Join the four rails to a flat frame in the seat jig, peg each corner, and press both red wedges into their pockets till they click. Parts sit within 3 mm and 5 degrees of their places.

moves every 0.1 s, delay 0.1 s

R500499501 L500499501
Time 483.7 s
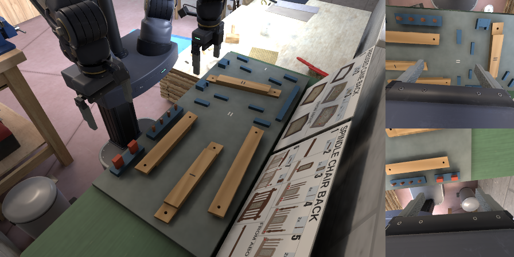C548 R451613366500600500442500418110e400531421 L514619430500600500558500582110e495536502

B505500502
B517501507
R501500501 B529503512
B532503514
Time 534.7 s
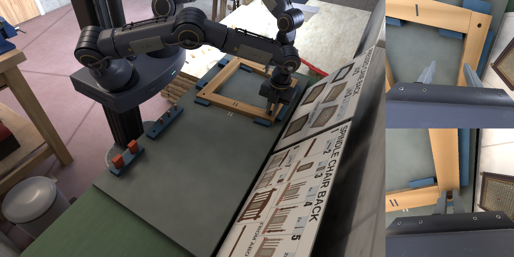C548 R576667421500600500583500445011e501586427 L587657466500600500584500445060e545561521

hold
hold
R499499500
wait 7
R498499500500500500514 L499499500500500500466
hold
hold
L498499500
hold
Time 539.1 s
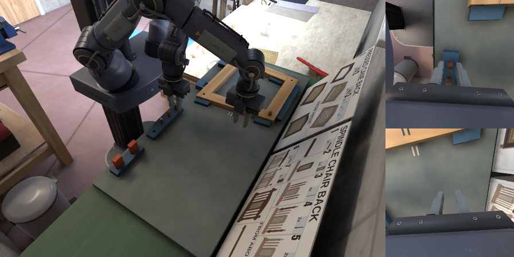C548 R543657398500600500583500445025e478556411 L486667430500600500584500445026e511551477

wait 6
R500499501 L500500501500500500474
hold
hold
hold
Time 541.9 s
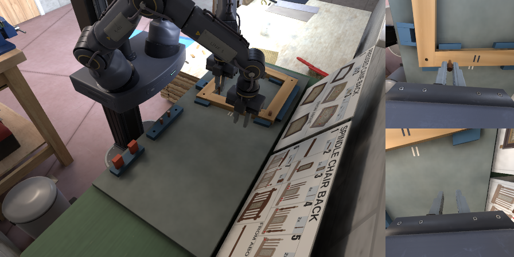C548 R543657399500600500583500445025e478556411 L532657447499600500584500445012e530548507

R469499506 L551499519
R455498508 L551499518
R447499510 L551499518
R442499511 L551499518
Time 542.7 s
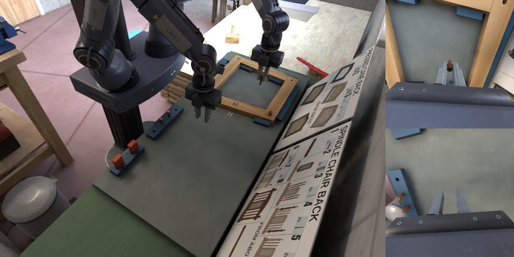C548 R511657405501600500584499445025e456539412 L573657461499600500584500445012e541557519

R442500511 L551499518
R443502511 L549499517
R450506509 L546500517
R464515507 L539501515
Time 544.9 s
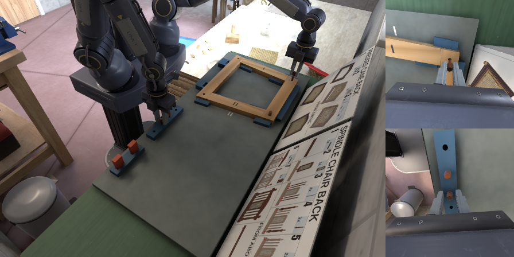C548 R474667412500600500584500445025e446535413 L611661475500600500584500445012e553575519

L499505500
L499505500
L499505500
L499505500
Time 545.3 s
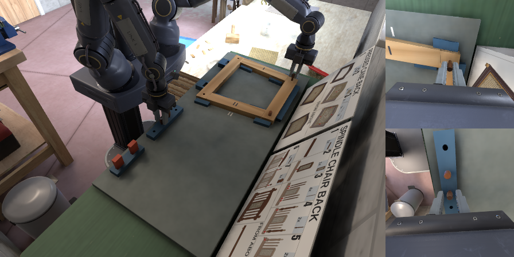C548 R474667412500600500584500445025e446535413 L611664475500600500584500445012e553576519

L499505500
L499505500
L499506499
L499506499
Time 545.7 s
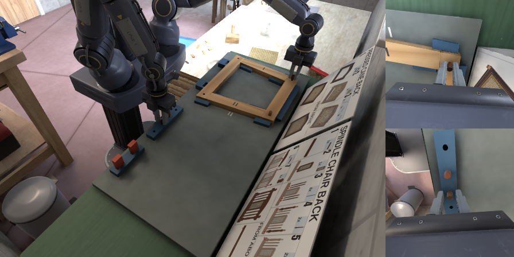C548 R474667412500600500584500445025e446535413 L611666475500600500584500445012e554577519

L499503500
L499500500
L499499500
hold
hold
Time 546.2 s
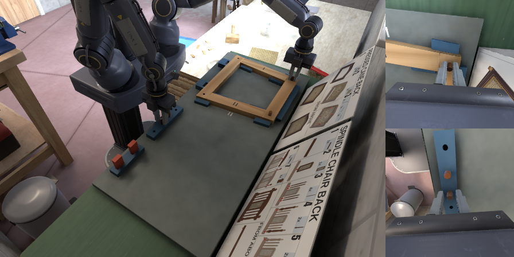C548 R474667412500600500584500445025e446535413 L611668475500600500584500445012e554578519

R499499500500500500474 L499499500500500500514
hold
hold
hold
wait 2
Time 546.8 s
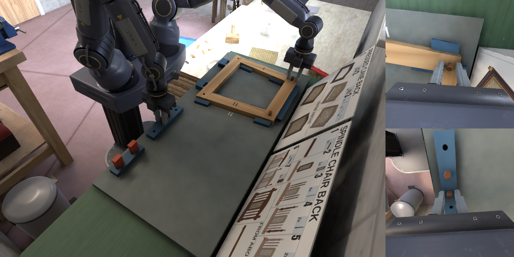C548 R474667411500600500584500445013e446535413 L611668475500600500584500445026e554578519

hold
hold
R499493500 L499497500
R499481500 L499493500
R502469504 L498487500
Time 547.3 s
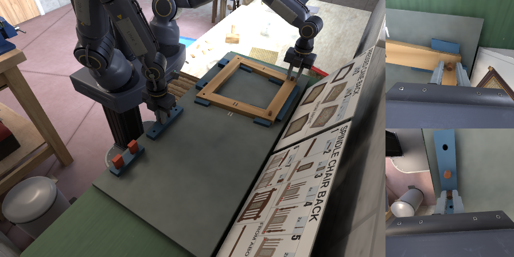C548 R474666411500600500583500445011e445534413 L611668475499600500584500445026e554578519

R508461509 L498483500
R518465519 L495482500e497493505
R529481531 L489483500
R537494539 L483486500
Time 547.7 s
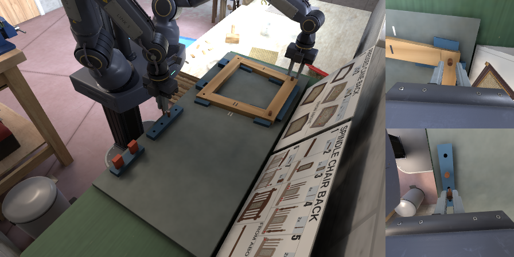C548 R478652415501600500583499445011e431530416 L610662475500600500584500445026e553575520

R540499541 L479490499
R541500542e539505522 L478493499
R540500542e538506524 L478496500
R539501540 L481498500
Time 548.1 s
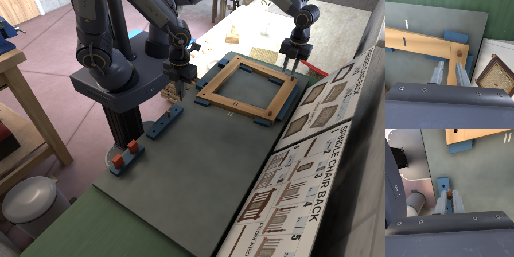C548 R494651432500600499584500445011e445532423 L603657474500600500584500445026e549568523

R537504538 L483499499
R533510534 L485499499500500500500
R525516527 L487499500
R516519517 L489499500
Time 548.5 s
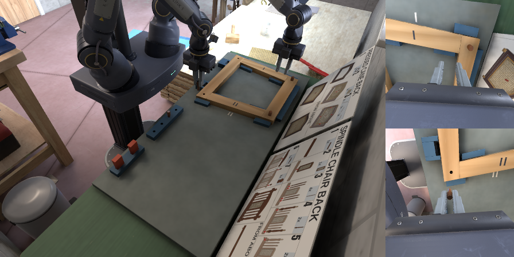C548 R510653448499600499583500445011e460536433 L596657474500600500584500445026e547564524

R508518508 L491499499
R502512502
R499505500 L497499500
hold
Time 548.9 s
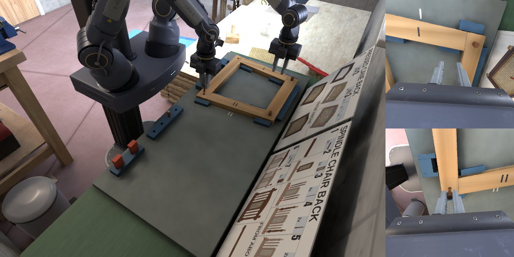C548 R515660453500600500583500445011e468540437 L593657474500600500584500445026e546562525

hold
R499499499
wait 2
R499499498
hold
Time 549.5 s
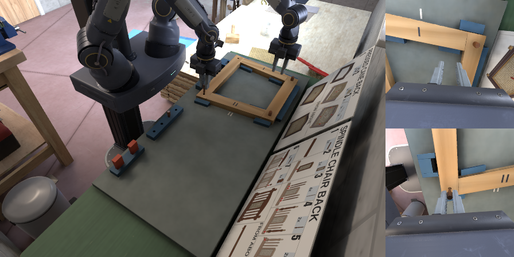C548 R515660452500600500583500445011e468540437 L593657474500600500584500445026e545562525

R498500499
hold
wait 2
R499501500
R499503500
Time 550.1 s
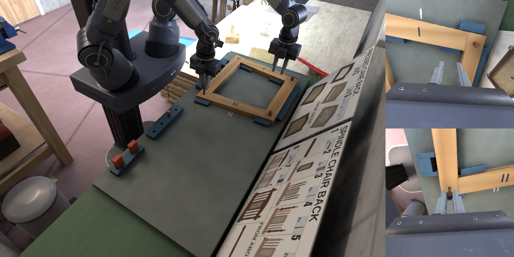C548 R515660452500600500583500445011e468540437 L593657474500600500584500445026e546562525

R499505500
R498505500
R498506499
R499505499
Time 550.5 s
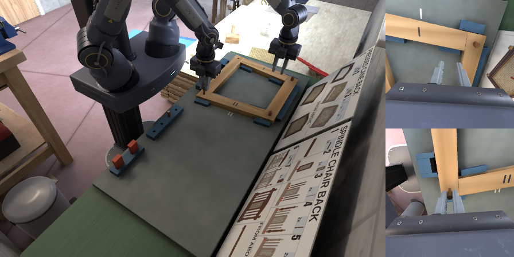C548 R515662452500600500584500445011e469541437 L593657474500600500584500445026e546562525

R499506500
R499505500
R498505500
R498505499
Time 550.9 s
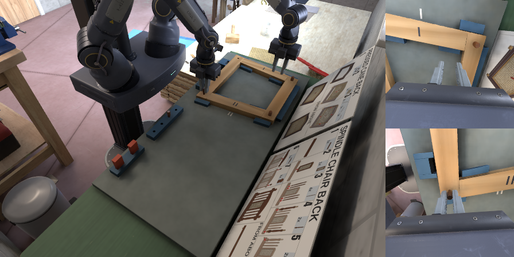C548 R515665452500600500584500445011e471542437 L593657474500600500584500445026e546562525

R499506499
R499506500
R499504500
hold
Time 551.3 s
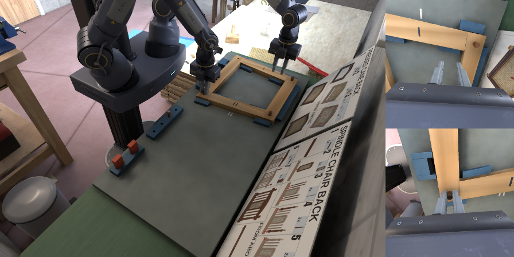C548 R514667452500600500584500445011e473544438 L593657474500600500584500445026e545562525

R499500499
hold
hold
R498500500500500500530
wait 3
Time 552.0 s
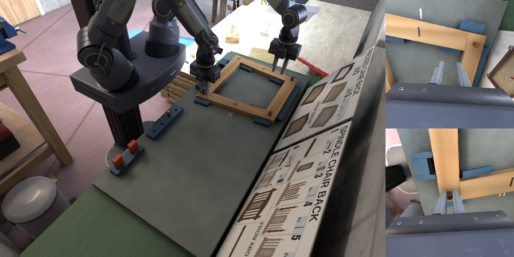C548 R515667452500600500584500445011e473544438 L593657474500600500584500445026e546562525

hold
hold
hold
R499490499500501500500 L491499496
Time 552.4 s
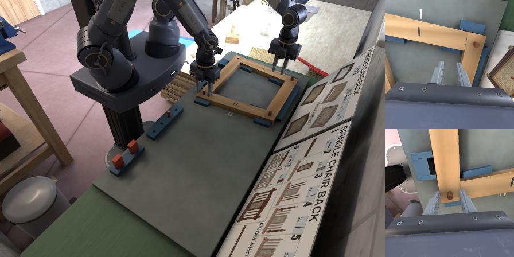C548 R514668452500600500584500445041e473544438 L593657474500600500584500445026e545562525

R499479499500502500500 L480499491
R493472493500507499500 L468498485
R485473484500514500500 L460498482
R478480476500518500500 L455499479
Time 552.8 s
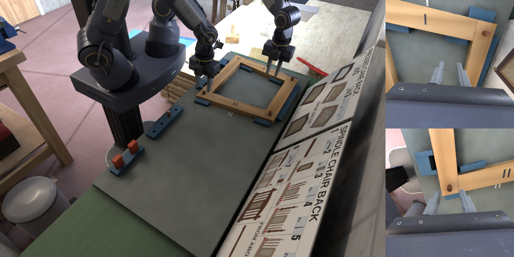C548 R513659450500600500579500439041e468540436 L584657470500600500584500445026e543559524

R474488472500519500500 L453500479
R472495469500519500500 L453499478
R472498468500519500500 L452499478
R472499468500519500500e481494492 L453499479
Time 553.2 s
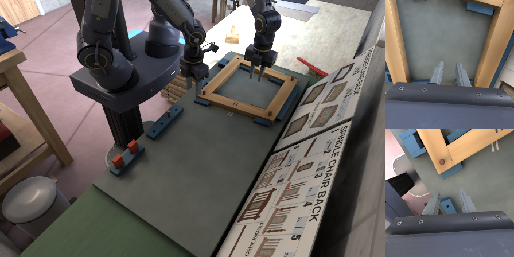C548 R504655440500600500562500422041e456534431 L567657462500600500584500445026e538554520

R472499468500519500500 L452499479
R472499469500518500500 L453499479
R472500468499519500500 L452499478
R472500468499519501500 L452500478
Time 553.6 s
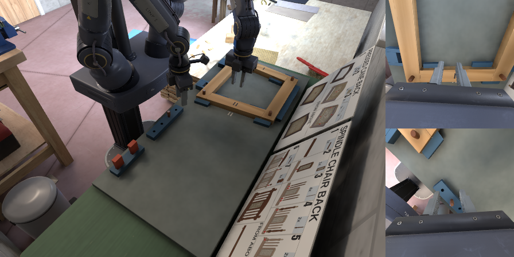C548 R491655425501600500536500407041e447531427 L545657452500600500584500445026e534550513

R472500468500519501500 L452500478
R473499469500519500500 L453499479
R472499469499519500500 L452499479
R472499469499518500500 L453499479
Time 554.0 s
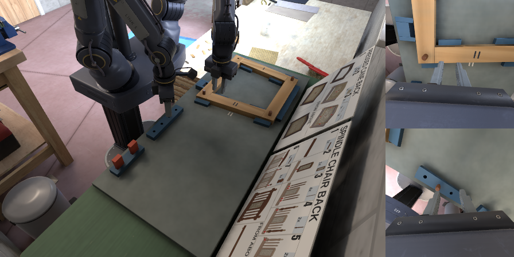C548 R480655411500600500508500400041e439530422 L525657442500600500584500445026e528548503

R472500469500518500500 L454500480
R472500469500519500500 L453500479
R472500469500519501500 L452499478e484503473
R472499469499519501500 L452499479
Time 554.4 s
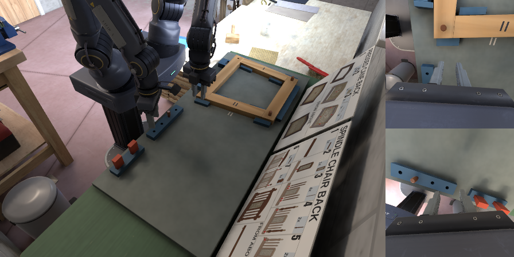C548 R468655398500600500481501402041e432530418 L506657433500600500584500445026e521548492

R473499469499519500500 L454499480
R473500469499519500500 L455502481
R473502470500519500500 L457505481
R480511478500515500500 L468512486
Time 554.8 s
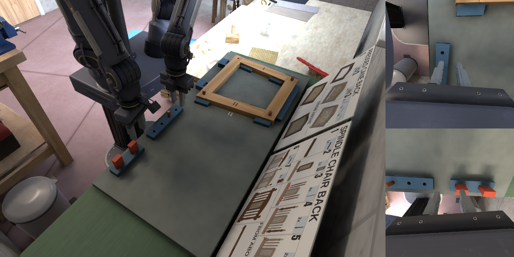C548 R457655384500600500455500411041e426530415 L487658424500600500584500445026e513549481

R489523489500509500500 L481519492
R498526497499503501500 L494521498
R500521500 L498517501
R500512502 L499509502
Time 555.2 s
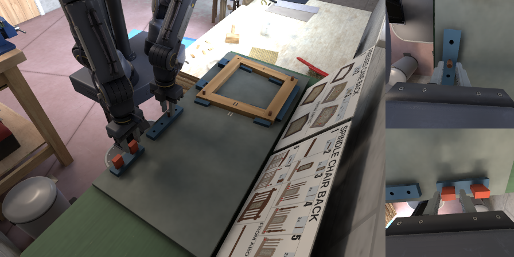C548 R453663379500600500445500416041e434534408 L480664420500600500584500445026e508553472

L499503501
L500500501
hold
hold
hold
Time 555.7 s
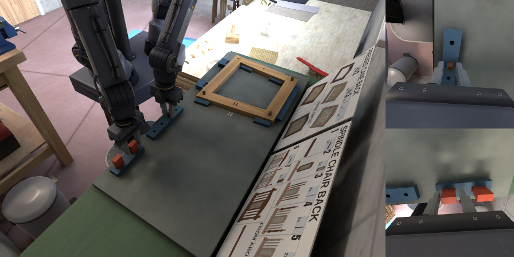C548 R453666380500600500445500416041e437535406 L480667420500600500584500445026e507555471

hold
R500499503 L500499502
R501499503
L501500502
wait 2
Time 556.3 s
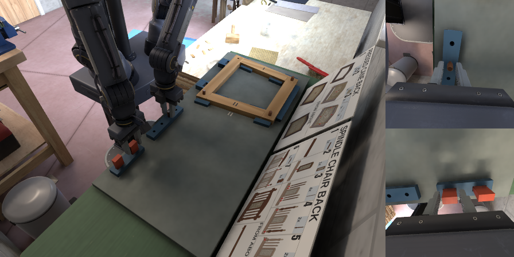C548 R453666380500600500445500416041e437535406 L480667421500600500584500445026e508555471

R499499501500500500460 L499499501500500500474
R499499501500500500460
R500499501500500500460
hold
R500499502
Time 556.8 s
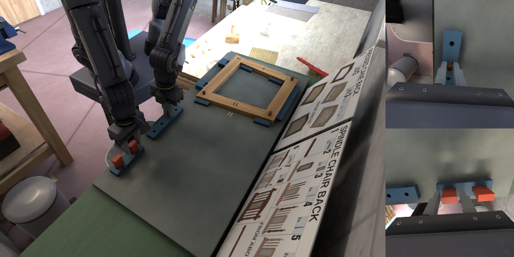C548 R453666380500600500445500416041e437535406 L480667421500600500584500445013e508555471

R500499502500500500470
R499497501 L500497502
R499489501 L500487502
R501480503 L502477504
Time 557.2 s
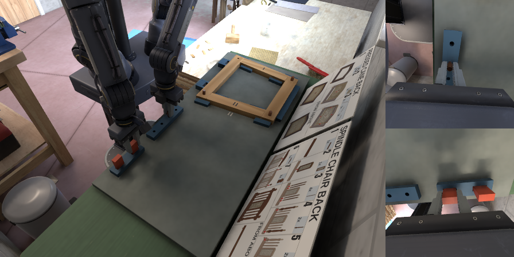C548 R453666380500600500445500416029e436535406 L480667421500600500584500445012e508554471

R508476513 L511475515
R516478523501500499500 L523481530
R523487533e497493519 L531490540
R527494540501500499500e509496517 L535496544
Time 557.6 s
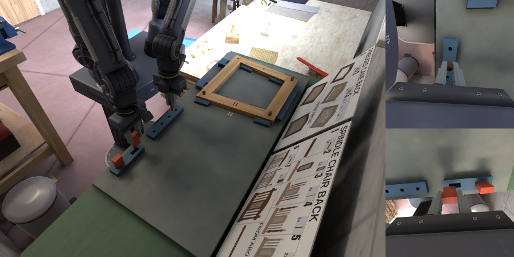C548 R456657385500600500445501416029e429531414 L485658427500600500584500445012e511548480

R528499542501500499500 L535500544
R529499543502500499500 L536500546
R529499543502500499500 L535499545
R530499543502500498500 L536499546
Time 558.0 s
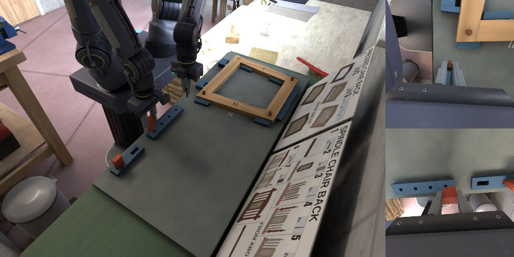C548 R468656401501600502445502416029e434529421 L499657445500600500584500445012e518543497

R530499543502500498500 L536500546
R529499541 L535500544
R529499542502500499500 L535499544
R528500542 L534499544
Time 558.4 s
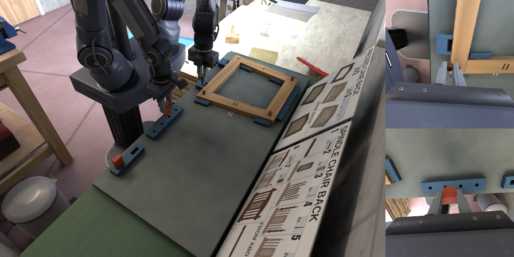C548 R481656419503600504445504417029e442529428 L515657464500600500584500445012e521540515

R529500542502500498500 L535499545
R529499542502499498500 L535500545
R529499541503499498500 L534500544
R529499541e517507524 L535499544
